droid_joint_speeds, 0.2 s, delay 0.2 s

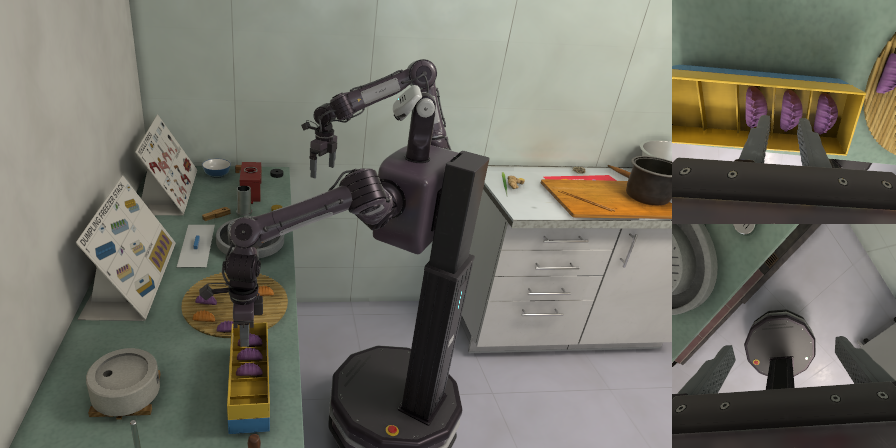R joints 162 7 -143 108 -31 58 -173, 439 -63 244, 0 0 -100, 0 -100 0, 110. L joints 28 133 -65 88 -62 38 -76, 157 700 137, 0 1 -100, 64 -77 -1, 30. Torso joints 646. Base. Camera -536 1470 1055, 44 -75 -50, -84 -54 6

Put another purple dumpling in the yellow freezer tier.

[0.00, 0.00, 0.00, 0.01, 0.00, 0.00, 0.00, 0.00, -0.20, -0.25, 0.61, 0.25, -0.14, -0.23, 0.51, 0.62, 0.000, 0.000, 0.000, 0.00]
